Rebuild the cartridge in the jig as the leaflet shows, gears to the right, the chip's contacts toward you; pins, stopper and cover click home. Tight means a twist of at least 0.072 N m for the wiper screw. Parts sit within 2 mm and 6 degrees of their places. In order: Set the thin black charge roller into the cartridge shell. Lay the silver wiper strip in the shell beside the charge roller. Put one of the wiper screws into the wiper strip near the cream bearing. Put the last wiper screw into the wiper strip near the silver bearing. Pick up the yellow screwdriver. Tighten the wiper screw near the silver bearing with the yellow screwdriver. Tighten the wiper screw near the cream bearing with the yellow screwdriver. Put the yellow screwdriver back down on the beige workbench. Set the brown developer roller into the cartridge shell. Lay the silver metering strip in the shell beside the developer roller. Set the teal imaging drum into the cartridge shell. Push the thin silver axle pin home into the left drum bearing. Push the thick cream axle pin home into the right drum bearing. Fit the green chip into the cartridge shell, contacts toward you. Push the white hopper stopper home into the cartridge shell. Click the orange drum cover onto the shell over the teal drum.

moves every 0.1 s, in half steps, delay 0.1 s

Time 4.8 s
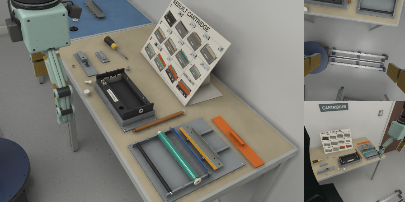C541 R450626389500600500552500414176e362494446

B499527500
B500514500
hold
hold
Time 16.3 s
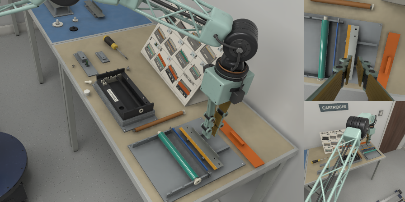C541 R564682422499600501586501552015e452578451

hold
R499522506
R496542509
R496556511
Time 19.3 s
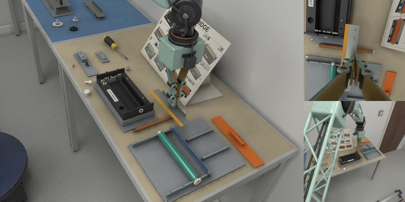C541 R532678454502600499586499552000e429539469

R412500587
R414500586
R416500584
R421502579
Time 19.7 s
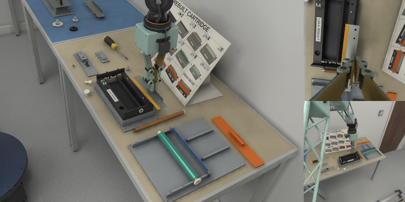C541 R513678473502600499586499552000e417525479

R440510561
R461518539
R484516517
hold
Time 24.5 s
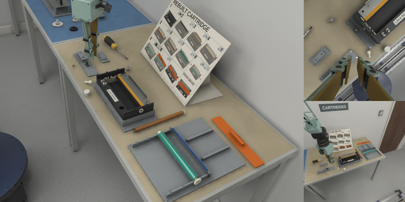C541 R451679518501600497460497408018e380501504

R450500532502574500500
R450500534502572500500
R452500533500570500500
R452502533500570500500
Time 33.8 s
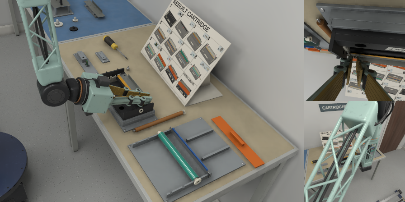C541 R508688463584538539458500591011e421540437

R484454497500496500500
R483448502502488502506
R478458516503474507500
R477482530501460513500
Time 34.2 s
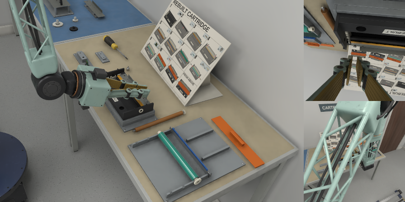C541 R505678463581538544453499588017e413532438

R477496538503452515500
R475498542499448516500
R473502541494448517500
R472502545490446518500
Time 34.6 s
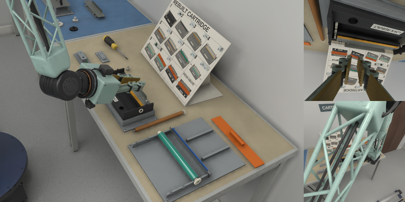C541 R500677471558546567427493568018e409530436

R469504549486446519500
R468504552479444520500
R465502558469442520500
R462502563459438518500
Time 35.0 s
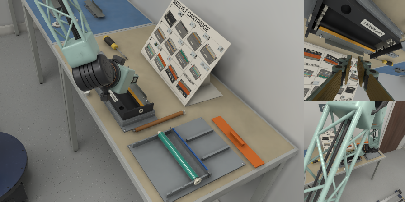C541 R493678481521561576407488536018e412529442

R461502565454442513500
R465504560452448506500
R465502558451454500500
R467502556450458493500
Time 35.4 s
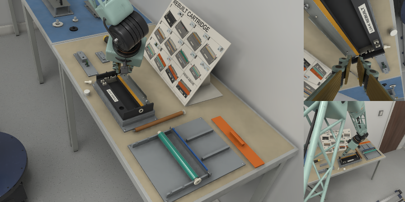C541 R485678494490584554401487501018e413524463

R468502554451462489500
R468508552454464484500
R470516553456464478500
R473526549460468475500
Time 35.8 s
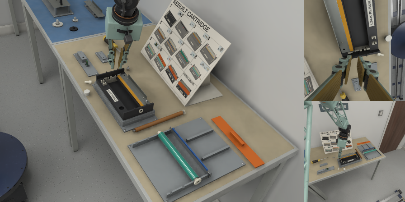C541 R478680505488597520403493477018e405516486

R479540539472478480500
R487552524483486486500
R494554511
R497542503
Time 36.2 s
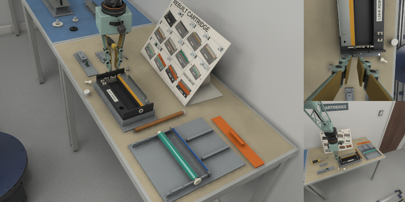C541 R474689512500600500407500463018e400512500

R500522498500500500500
hold
hold
R500500500
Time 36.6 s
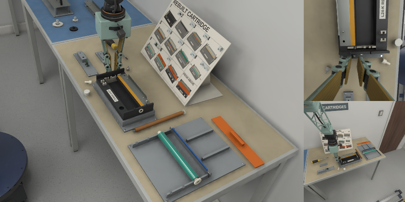C541 R474693512500600500407500463018e403515502

R500506500500500500497
R502522500500498500500
R502538500500496500500
R502536500
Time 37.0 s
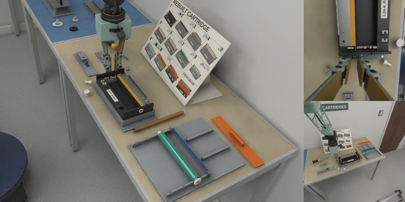C541 R474696512500600500407500462015e405516502

R500524500
hold
hold
R500502500
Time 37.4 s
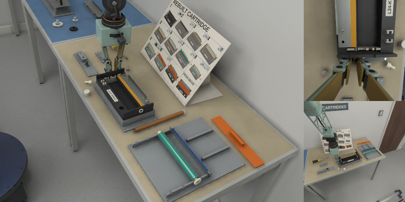C541 R475700512500600500408500462015e408519503

hold
R500502500500500500493
hold
hold
R500500500500500500497
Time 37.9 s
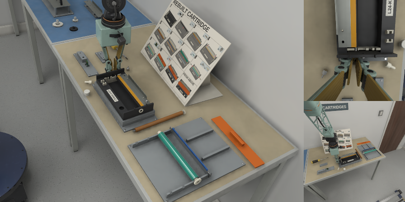C541 R475701512500600500408500462008e408519503

hold
hold
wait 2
R498492510500502500500
R496484520500510500500
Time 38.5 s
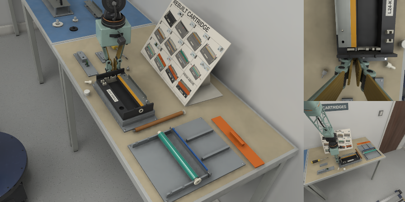C541 R474700512500600500408500462007e408519503

R495486525500536500500
R495496525500562500500
R495502525502574500500
R493500523502576500500
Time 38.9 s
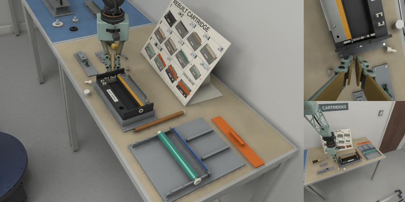C541 R473698517500600499400500493007e406517505

R495500522502576500500
R495500522500574500500
R496506518500562500500
R495512513502546500500
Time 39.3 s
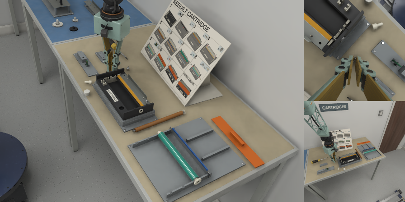C541 R472698522500600500412500547007e406517508

R499516506502524500500
R500516502500508500500
R500512500
hold
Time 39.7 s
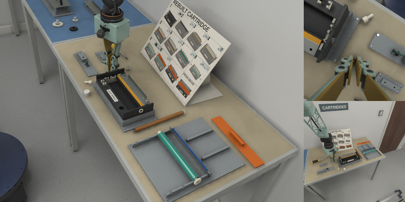C541 R472702523500600500420500561007e407519509

hold
R500500500
R500500500500502500508
hold
R500500500500500500500
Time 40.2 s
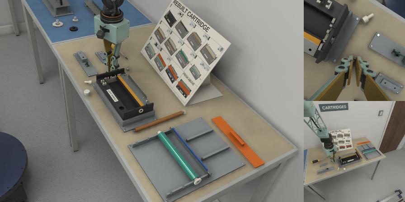C541 R472702523500600500421500561007e408519509

hold
hold
hold
hold
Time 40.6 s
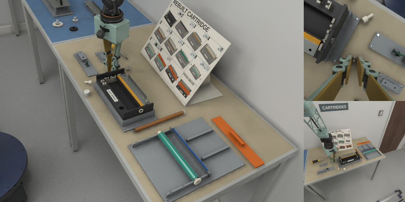C541 R472702523500600500421500561016e408519509

R500490500500488500500
R498480498500472500503
R497480497500450500500
R497490497500432500500
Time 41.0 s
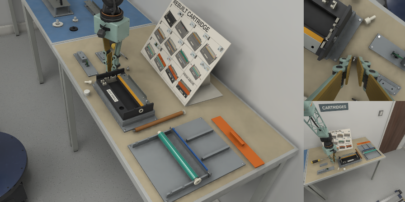C541 R472700523500600500415500553017e406518509

R497496495500424500500
R497496495500424498500
R497496495500424498500
R497496495500424500500
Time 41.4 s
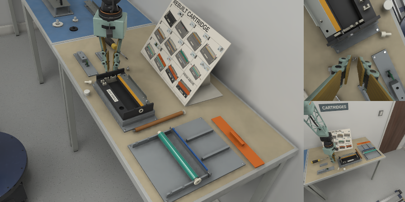C541 R471698522501600500400501502019e404517508

R497496495500424500500
R497496495500424500500
R497494495500422498500
R497496497500422498500
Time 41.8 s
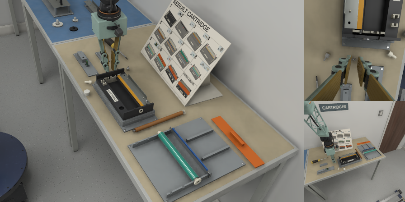C541 R470697521501600501415501447019e403516507

R495496497498424498500
R497498497498424500500
R497496495498424500500
R497496495500424498500
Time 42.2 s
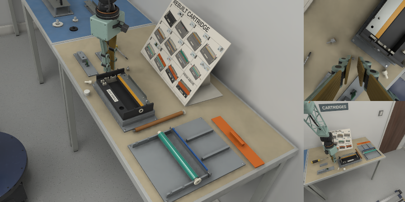C541 R469696520502600501458502409019e402515506

R495496495500422498500
R497496495498424498500
R499496496498424498500
R497496495498424498500
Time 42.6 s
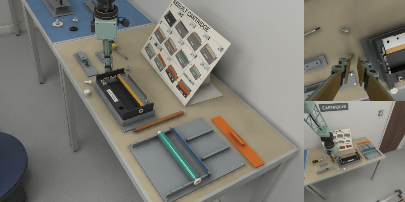C541 R469696519502600502515502401019e401514505

R497496495498426498500
R497496497498436498500
R498496498498462500500
hold
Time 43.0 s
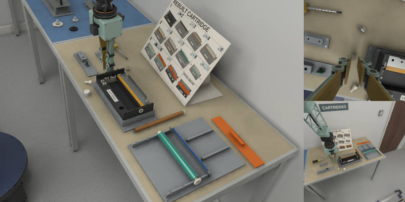C541 R468695518503600503563500422019e400513504

R500502500500498500500
hold
R500500500
R500502500
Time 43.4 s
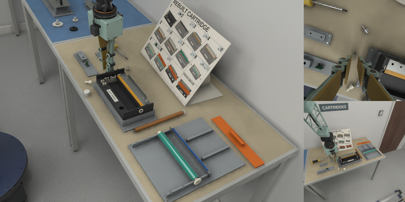C541 R468695518503600502568500427019e400513504

R500518500500496500500
R502536500500490500500
R502538500500492500500
R500526500500496500500
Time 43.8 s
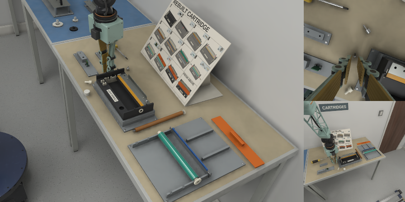C541 R468700518502600502571500430019e403515505

R498512500
hold
R500502500500500500497
R500502500500500500496
R500502500500500500508
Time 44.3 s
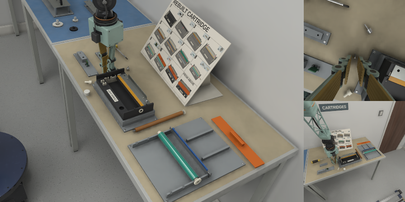C541 R468702518502600502572500430019e405517505

hold
R498502500500500500503
hold
hold
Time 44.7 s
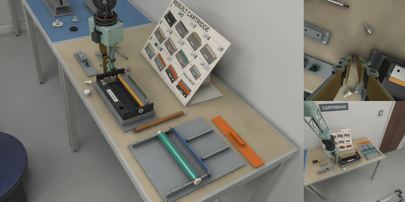C541 R468702518502600502572500430017e405517505

R500502500500500500491
hold
hold
R500502500500500500493
R500502500500500500497
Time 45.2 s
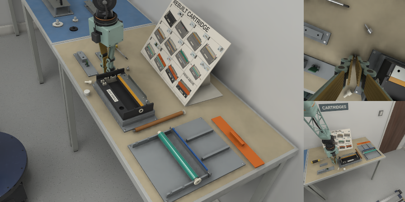C541 R468702518502600502572500431008e405517505

hold
hold
hold
R500472500
R500440500
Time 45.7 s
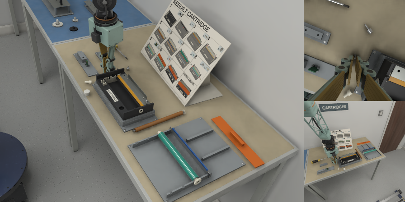C541 R468702518502600503572500431007e405517505

R498410500
R500404498502506502500
R506414493511528515500
R511434488522552529500
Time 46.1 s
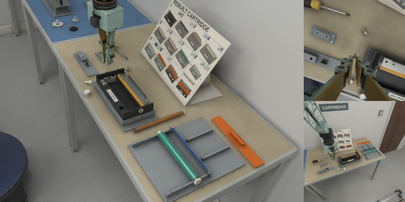C541 R468683518502600504569501428007e394509503

R517462485529566537500
R513474486529570537500
R515486487531570537500
R515490487531570537500
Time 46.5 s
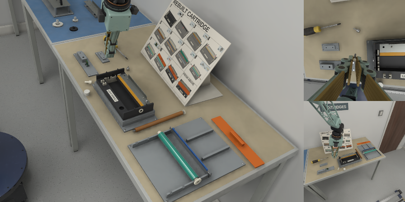C541 R471675515485595526524529407007e398511493

R516494485531570537500
R516496485531572535500
R516498485531572535500
R516498485534572534500
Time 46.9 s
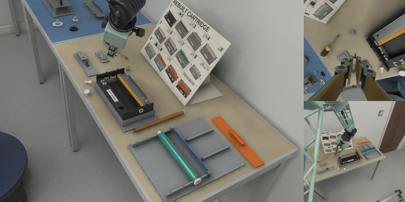C541 R474673512482582554467546418007e407517478

R516500485534572534500
R514500483532572531500
R516500485532572531500
R516500483532572530500
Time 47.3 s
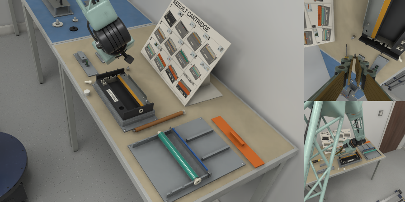C541 R477673509499565576421546459007e411522464

R518502483533572528500
R516504483533572528500
R516506483531572525500
R516510483530570523500
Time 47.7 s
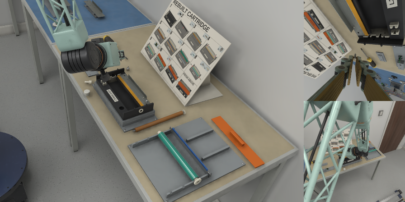C541 R481673506530548582406530516007e410524453

R514514485526568520500
R514518485525564518500
R511524486523560515500
R511538488520552512500
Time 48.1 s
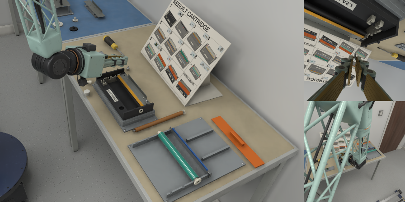C541 R484676502561539569423509564007e412526451

R508544491512538509500
R505544495505520503500
R500530500
R500516502
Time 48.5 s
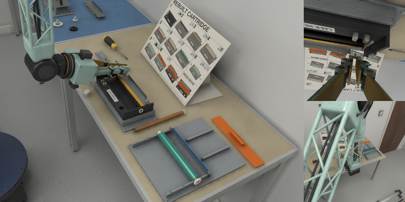C541 R485685500574537556440500580007e421534453

hold
hold
hold
R500500500
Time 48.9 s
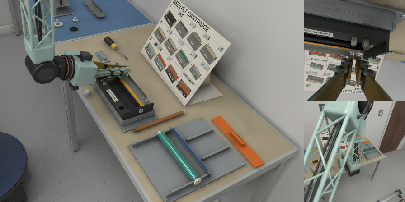C541 R485686501574537556440500580007e423536453

R500502500
R498506500
R498508500
R500510500
R500508500
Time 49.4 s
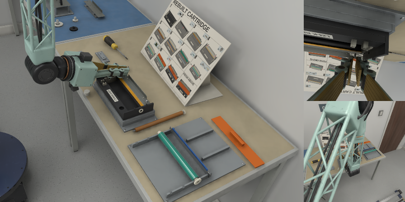C541 R485687500574537556440500580007e424537453

R500506500
hold
hold
hold
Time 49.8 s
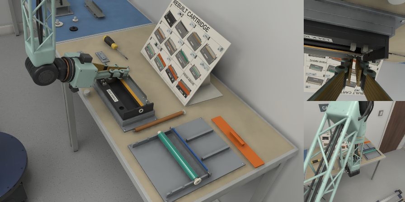C541 R485688500574537556440500580008e425538452

hold
hold
R500500500500500500505
hold
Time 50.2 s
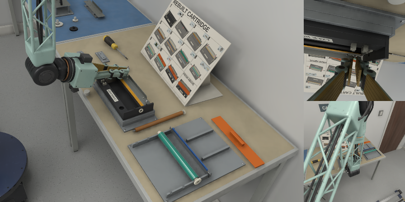C541 R485688501574537556440500580007e425538452

hold
hold
R497488497
R493474494
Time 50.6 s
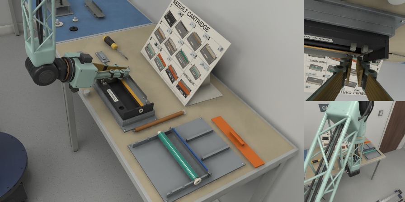C541 R485688500574537556440500580013e425538452

R486452497502496502500
R484444507502488502539
R482458529505470507500
R485484550506454511500
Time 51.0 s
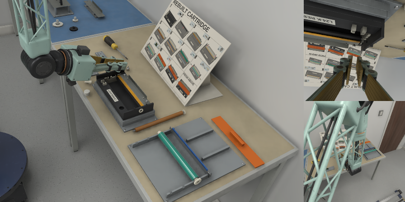C541 R482678501570538561435498576015e416530453

R487496561507446514500
R484500566503442515500
R483504570497440516500
R479502577490438518500
